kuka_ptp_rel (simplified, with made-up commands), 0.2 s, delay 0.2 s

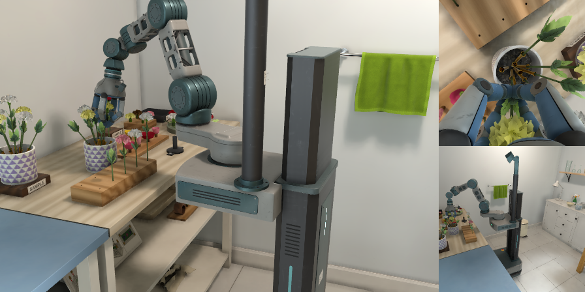R joints 15 6 18 107 -28 55 -13, 584 -70 954, 5 27 -96, 96 24 12, 0, tips 0 -7 154, 7 0 154, 0 9 155, -9 0 155. Torso joints 584. Base. Camera -454 1178 1385, 41 -86 -31, -90 -43 1

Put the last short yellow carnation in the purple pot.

PTP_REL {A1 0.00, A2 0.02, A3 -0.05, A4 -0.13, A5 -0.11, A6 0.16, A7 0.12}
SET_thumb({thumb_x 1.0, thumb_y -4.3, thumb_z 3.3})
SET_index({index_x 3.3, index_y 0.0, index_z 2.8})
SET_middle({middle_x 2.0, middle_y 10.0, middle_z 12.9})
SET_ring({ring_x -8.6, ring_y 0.0, ring_z 9.5})
